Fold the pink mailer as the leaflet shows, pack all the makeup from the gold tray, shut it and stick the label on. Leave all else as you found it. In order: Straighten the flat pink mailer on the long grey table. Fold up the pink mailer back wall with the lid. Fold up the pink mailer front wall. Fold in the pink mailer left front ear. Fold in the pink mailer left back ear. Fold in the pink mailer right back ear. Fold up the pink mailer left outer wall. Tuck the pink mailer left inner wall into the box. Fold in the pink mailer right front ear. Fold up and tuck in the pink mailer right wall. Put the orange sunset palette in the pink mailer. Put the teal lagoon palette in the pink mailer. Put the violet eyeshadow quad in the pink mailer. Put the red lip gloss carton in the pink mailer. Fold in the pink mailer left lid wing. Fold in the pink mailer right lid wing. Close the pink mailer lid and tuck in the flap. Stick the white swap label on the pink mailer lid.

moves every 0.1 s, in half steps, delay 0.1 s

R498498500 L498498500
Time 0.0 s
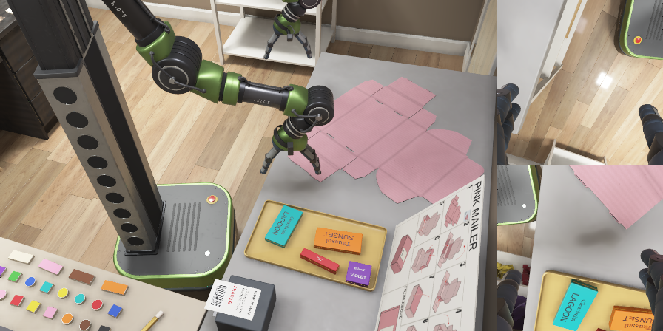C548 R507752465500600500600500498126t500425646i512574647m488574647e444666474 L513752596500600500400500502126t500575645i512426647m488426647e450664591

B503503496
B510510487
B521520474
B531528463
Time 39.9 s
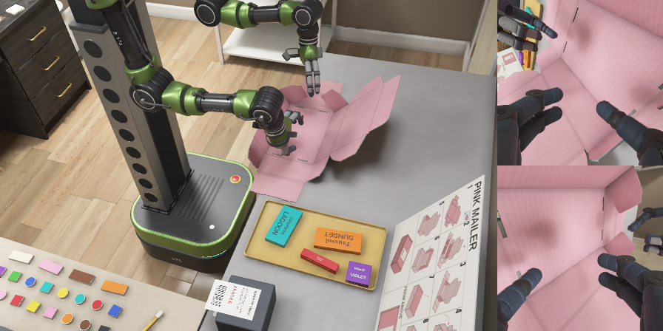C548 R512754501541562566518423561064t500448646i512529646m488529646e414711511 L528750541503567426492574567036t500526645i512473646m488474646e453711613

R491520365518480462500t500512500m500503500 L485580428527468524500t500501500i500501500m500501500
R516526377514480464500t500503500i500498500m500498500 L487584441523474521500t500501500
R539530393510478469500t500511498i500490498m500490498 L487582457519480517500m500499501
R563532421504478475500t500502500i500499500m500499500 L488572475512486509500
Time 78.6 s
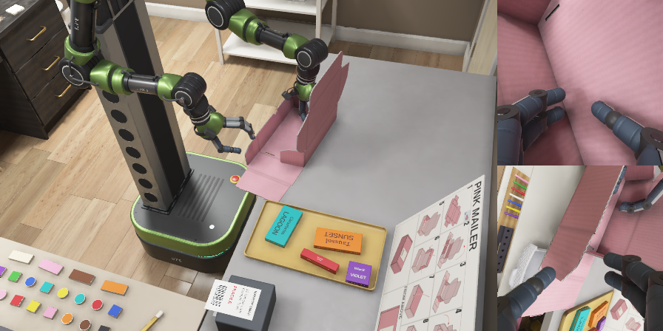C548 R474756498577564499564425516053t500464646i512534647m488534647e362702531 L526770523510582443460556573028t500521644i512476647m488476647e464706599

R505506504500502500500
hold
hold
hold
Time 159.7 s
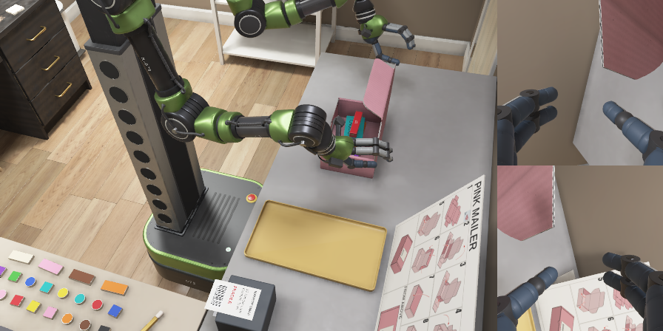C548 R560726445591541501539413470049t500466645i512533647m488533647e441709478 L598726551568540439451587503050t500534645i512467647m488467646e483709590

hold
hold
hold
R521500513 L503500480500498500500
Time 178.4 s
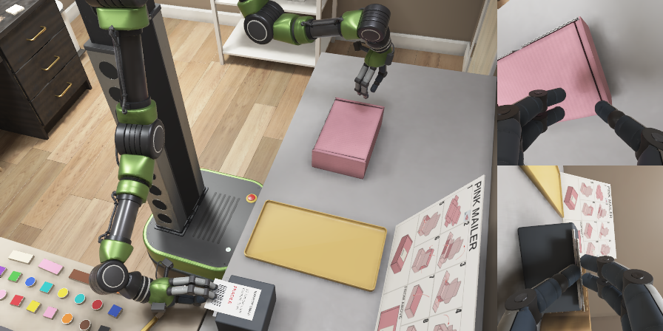C548 R454758378600500494500400500000t500492646i512508647m488507647e414707460 L569740528482597485574524563032t500525645i512476646m488476646e495702569

R493482504t500505497i500496498m500495498
R490474506t500509495i500494496m500493496
R487468505501500502500t500510494i500493496m500493496
R483460507502500503500t500510495i500492496m500492496
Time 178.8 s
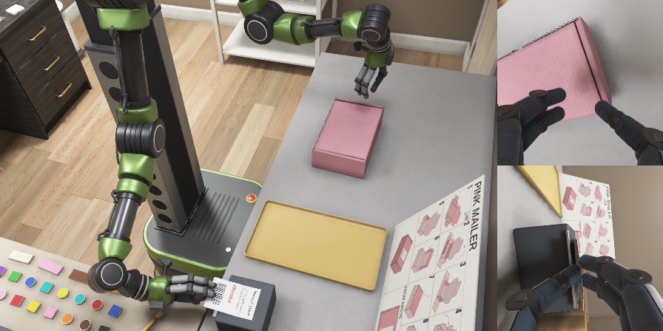C548 R454755378600501494501400500000t500493645i512507646m488506647e414708461 L569740528481597485574524563032t500525645i512476646m488476646e495702569

R483452507501500506500t500509496i500492497
R485446506502500508500
R485446506503500510500
R490460506
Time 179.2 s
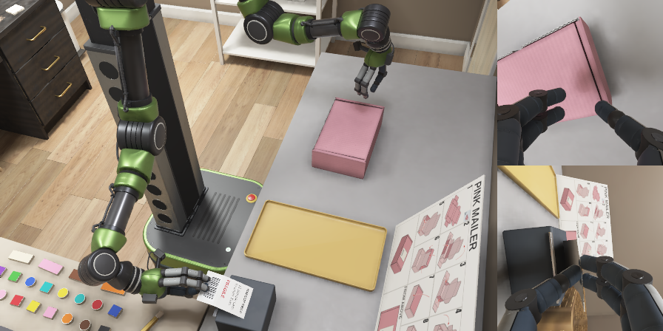C548 R451748379600504494504400499000t500494644i512507646m488506646e414709464 L569740528482597485574524563032t500525645i512476646m488476646e495702569

hold
hold
hold
hold
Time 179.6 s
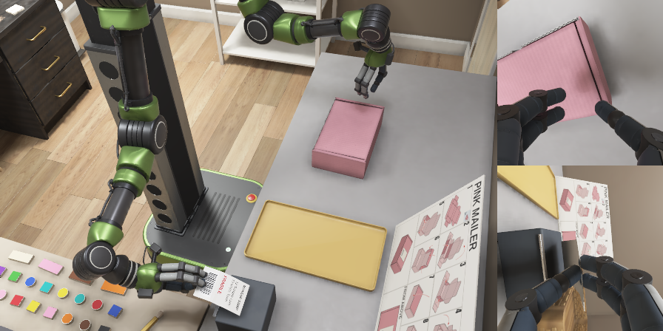C548 R450744379600507494507400497000t500494644i512507646m488506646e414709465 L569740528482597485574524563032t500525645i512476646m488476646e495702569

hold
hold
R499496503
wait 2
R500498504
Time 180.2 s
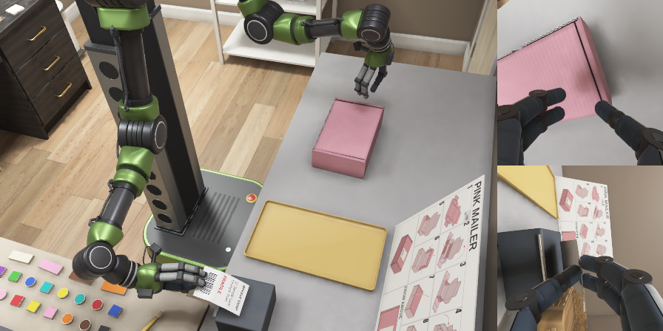C548 R450744379600507494507400497000t500494644i512507646m488506646e414709465 L569740528482597485574524563032t500525645i512476646m488476646e495702569

hold
hold
hold
R525484527500500504500
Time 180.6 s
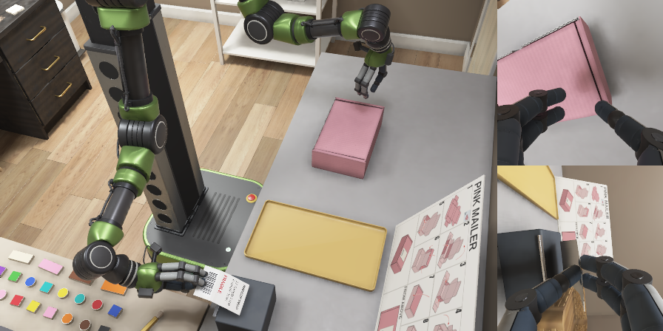C548 R450744379600507494507400497000t500494644i512507646m488506646e414709466 L569740528482597485574524563032t500525645i512476646m488476646e495702569

R554472550501500506500
R587468564502502508500
R606472562501504506500
R619480552501506506500
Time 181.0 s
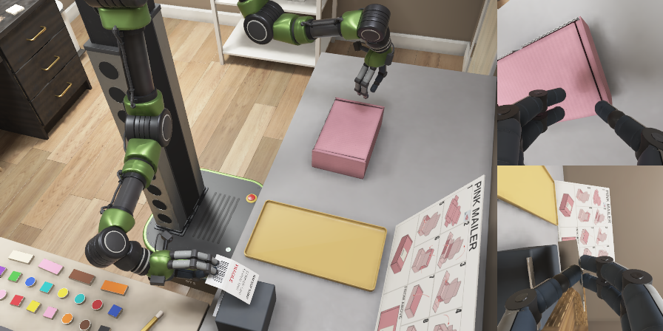C548 R459741386599510493510401496000t500494644i512507646m488506646e417711473 L569740528482597485574524563032t500525645i512476646m488476646e495702569

R626486544502506503500
R632490538502506503500
R634492537502506503500
R635494539502506503500
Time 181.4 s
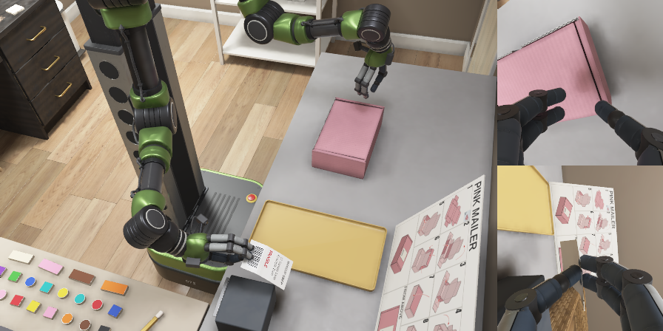C548 R483739393598514490513401495000t500494644i512507646m488506646e420712484 L569740528482597485574524563032t500525645i512476646m488476646e495702569

R635492539501506502500
R633492540501506502500
R629492544501506502500
R616494559502504503500
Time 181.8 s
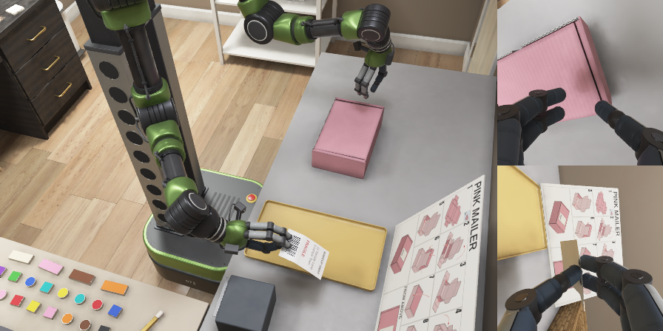C548 R502738398598515487515401494000t500494644i512507646m488506646e420712486 L569740528482597485574524563032t500525645i512476646m488476646e495702569

R604496574
R588496595
R576496611
R567498623
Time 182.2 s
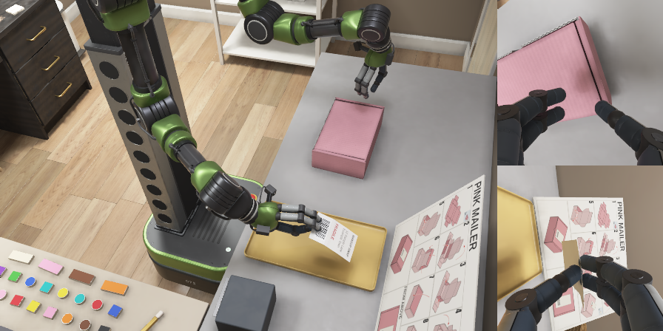C548 R520738412597517485516402493000t500494644i512507646m488506646e418712490 L569740528481597485574524563032t500525645i512476646m488476646e495702569

R562498626
R557498629500500500500
R553498631
R547498632
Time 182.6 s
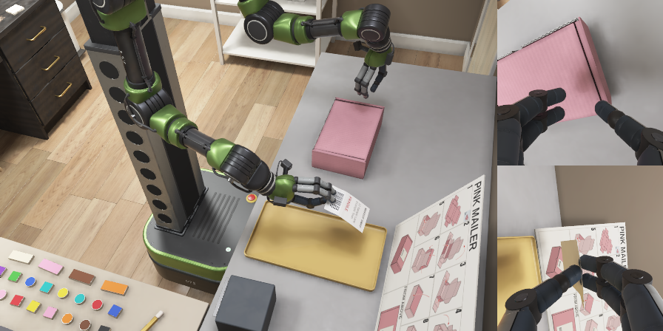C548 R530738433597517485516402493000t500494644i512507646m488506646e412711495 L569740528481597485574524563032t500525645i512476646m488476646e495702569

R542498635
R536498636
R529498637
R526498639
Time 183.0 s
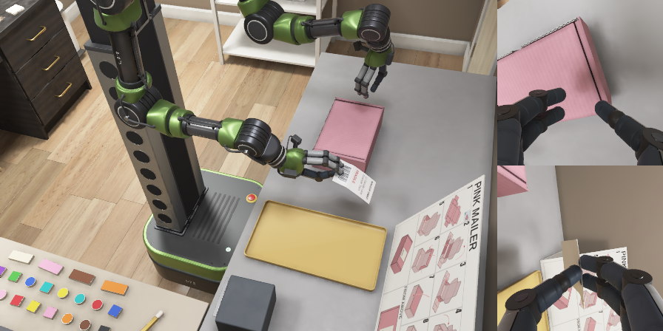C548 R536738451597517485516402493000t500494644i512507646m488506646e407711495 L569740528481597485574524563032t500525645i512476646m488476646e495702569

R524498640
R521500640
R517502640
R513506640
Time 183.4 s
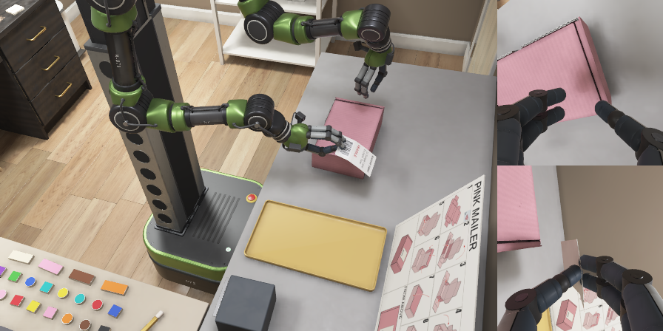C548 R540738473597517485516402493000t500494644i512507646m488506646e403710491 L569740528481597485574524563032t500525645i512476646m488476646e495702569

R511506641
R508506640
R505506635
R502504598
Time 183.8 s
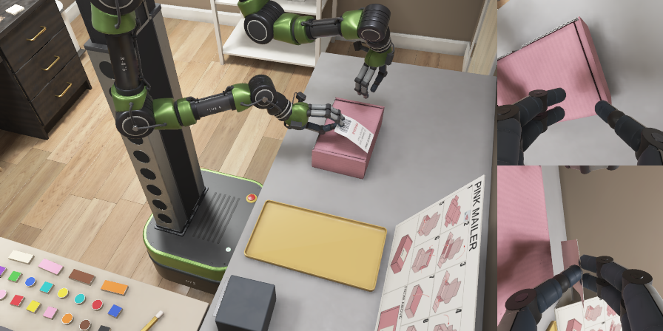C548 R542739498597517485516402493000t500494644i512507646m488506646e407711485 L569740528481597485574524563032t500525645i512476646m488476646e495702569

R500502557
hold
hold
hold
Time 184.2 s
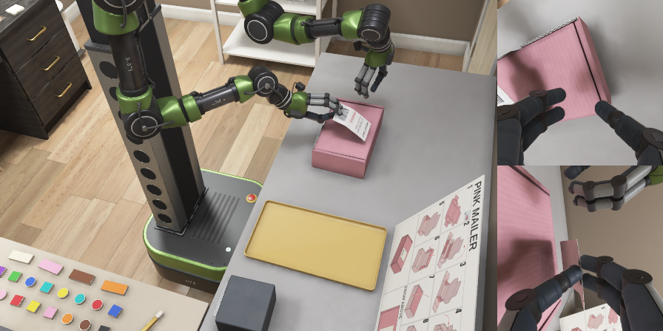C548 R543740506597517485516402493000t500494644i512507646m488506646e409711485 L569740528481597485574524563032t500525645i512476646m488476646e495702569

Rt500508497i500491496m500491496
hold
hold
R499500498
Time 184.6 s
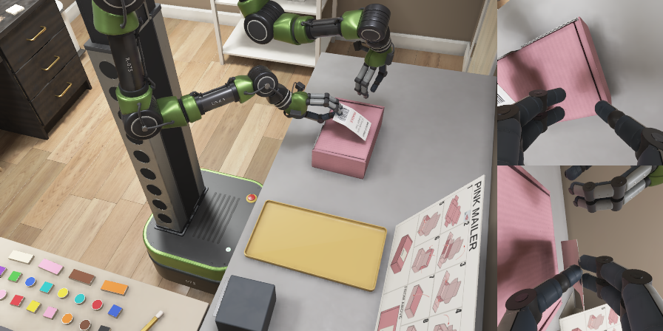C548 R543740506597517485516402493000t500494645i512507646m488506646e409711485 L569740528481597485574524563032t500525645i512476646m488476646e495702569

hold
hold
R497500499
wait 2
R495510503
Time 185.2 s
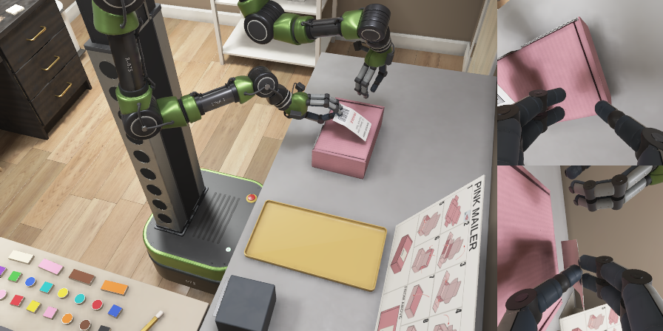C548 R543740505597517485516402493000t500494645i512507646m488506646e409711485 L569740528481597485574524563032t500525645i512476646m488476646e495702569

R492520502
R490528503500500504500
R490530503502500508500 L496500493501498497500
R490530503506500515500 L487506457508494491500
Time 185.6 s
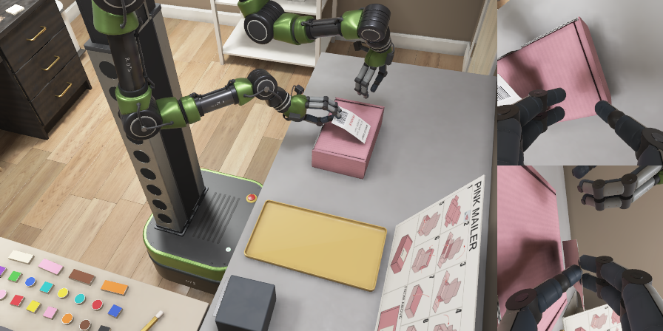C548 R542743505597518485517402493000t500494645i512507646m488506646e409711485 L569740528482597485574524563032t500525645i512476646m488476646e495702569

R489528504511500524500 L477514414517490481500
R489528504512500530500 L470520386523488476500
R490526503514500533500 L467528381524488473500
R493518504 L471538404522490474500
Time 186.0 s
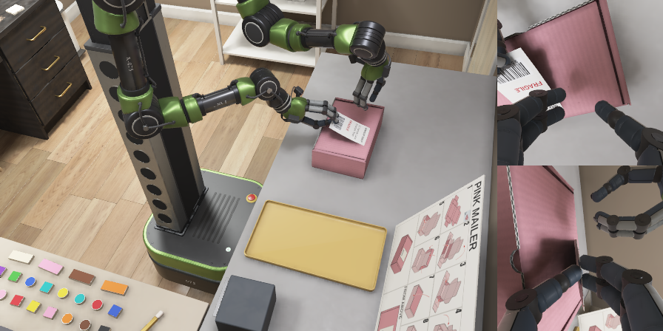C548 R540749506593533487532406487000t500494645i512507646m488506646e411712486 L566744513493600494572509569032t500525645i512476646m488476646e493700561

R495510503506500515500 L476546433518494478500
L483548461
L489544481505498493500
R499498503 L495540491502500496500
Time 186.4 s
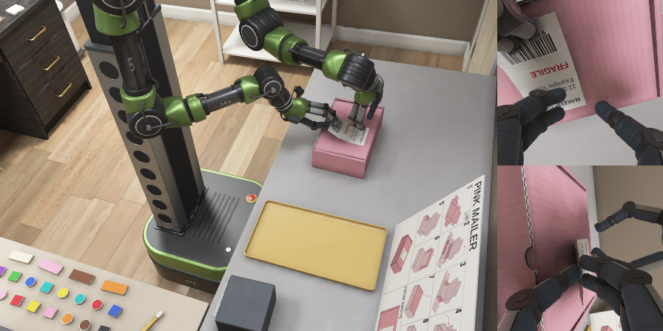C548 R540751506591539488537409484000t500494645i512507646m488506646e412712486 L563750505502600502570497571032t500525645i512476646m488476646e492698555

Rt500506497i500494497m500494497 L496536498
Rt500502499i500498499m500498499 L498526501
Rt500499500i500501500m500501500
Rt500498500i500503500m500502500 Li500498501
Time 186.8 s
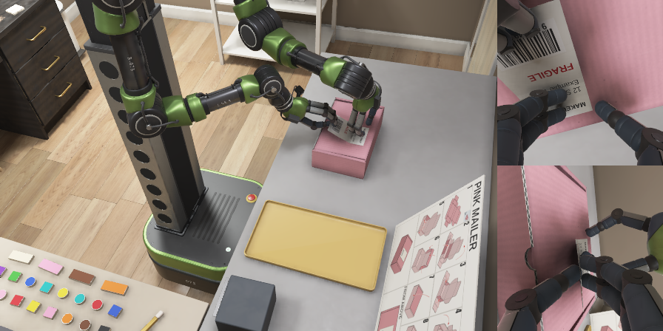C548 R540750506591540488538409484000t500493645i512507646m488507646e413712486 L563754504503600503570496571030t500525645i512478645m488478645e492698554

Rt500497500i500504500m500503500 L500514504i500497502m500497502
Rt500496500i500505500m500505500 Lm500497503
Rt500491500i500506500m500507500 Li500496502m500496503
Rt500491500i500505500m500507500 Li500496502
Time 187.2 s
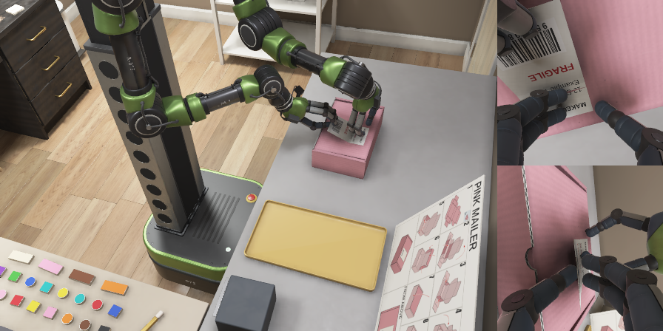C548 R539750506591540488538409484004t500489645i512511646m488510646e413712486 L563754504503600502570496571030t500525645i512478645m488478645e492698554

Rt500492500i500504501 Li500495502m500495503
Rt500495500
Rt500496500 Li500495503m500495503
R497502502 Lm500494504
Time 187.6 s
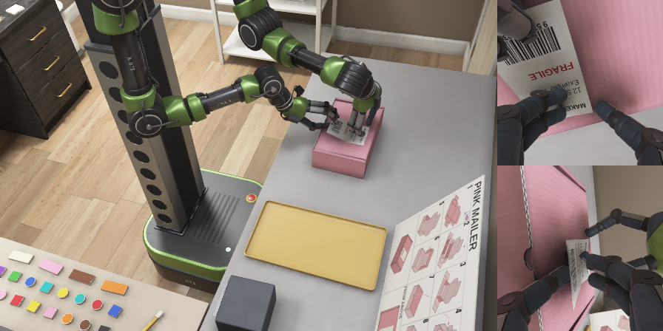C548 R540750506591539488537409484017t500482645i512515647m488516646e413712486 L563754504503600502570497571030t500525645i512478646m488478645e492698554

R495502503 Li500494503
R493502504t500498501
R491502505 Lm500493503
R489502504 Li500493502
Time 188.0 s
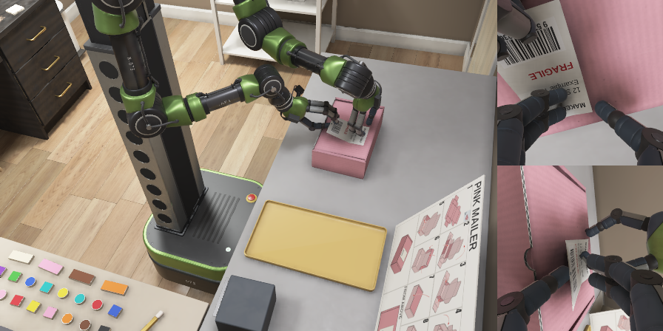C548 R539750507591539488537409484017t500481645i512516647m488516646e413712486 L563754504503600502570497571030t500525645i512478647m488478646e492698554

R489502504t500499501 Lm500492503
R489502504
R487502505 Li500492502
Rt500500499
